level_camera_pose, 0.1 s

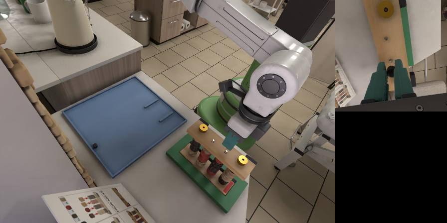R 217 413 252, 0 100 0, 72 0 69, 15. Base. Camera 1366, 8 77 64, 99 -11 0
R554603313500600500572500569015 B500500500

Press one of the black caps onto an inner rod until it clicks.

R554608313500600500572500569006
